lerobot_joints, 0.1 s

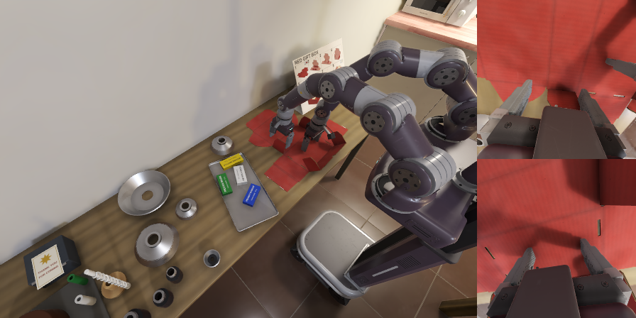R joints -23 54 25 81 1 19 22, 443 -28 17, 0 0 -100, 0 -100 0, 92. L joints -11 62 17 63 0 38 -79, 548 93 51, 0 0 -100, -100 0 0, 94. Torso joints 776. Base. Camera 128 723 844, 46 -40 -79, -66 -75 -1
{"right_j1.pos": -22.7, "right_j2.pos": 54.3, "right_j3.pos": 25.3, "right_j4.pos": 81.2, "right_j5.pos": 0.6, "right_j6.pos": 18.8, "right_j7.pos": 22.3, "right_grip.pos": 98, "left_j1.pos": -11.3, "left_j2.pos": 62.3, "left_j3.pos": 17.1, "left_j4.pos": 62.7, "left_j5.pos": -0.1, "left_j6.pos": 38.1, "left_j7.pos": -78.7, "left_grip.pos": 100, "t1.pos": 775.7, "forward.pos": 0.0, "left.pos": 0.0, "turn_left.pos": 0.0}

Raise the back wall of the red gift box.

{"right_j1.pos": -22.6, "right_j2.pos": 55.5, "right_j3.pos": 25.5, "right_j4.pos": 80.4, "right_j5.pos": 0.5, "right_j6.pos": 18.1, "right_j7.pos": 22.3, "right_grip.pos": 98, "left_j1.pos": -11.1, "left_j2.pos": 63.7, "left_j3.pos": 16.6, "left_j4.pos": 61.3, "left_j5.pos": -0.1, "left_j6.pos": 38.7, "left_j7.pos": -78.6, "left_grip.pos": 100, "t1.pos": 775.5, "forward.pos": 0.0, "left.pos": -0.1, "turn_left.pos": 0.0}
